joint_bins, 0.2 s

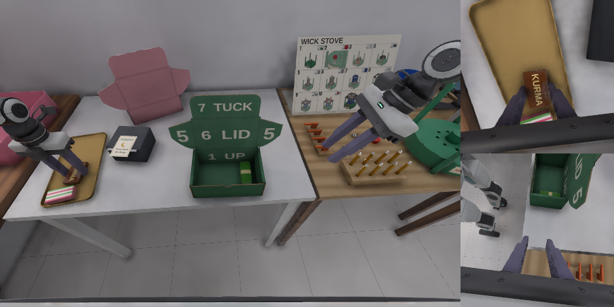R joints 92 64 -97 95 113 -73 -65, 469 -269 172, -1 42 -91, 100 2 0, 40. L joints 83 57 -112 56 103 -65 1, 504 527 19, 0 0 -100, 8 -100 0, 50. Torso joints 387. Base. Head 0 52. Camera 146 0 569, 62 0 -78, 0 -100 0

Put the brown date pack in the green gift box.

128 128 128 128 128 128 128 79 134 132 129 134 125 123 131 98 128 128 128 128 128 128
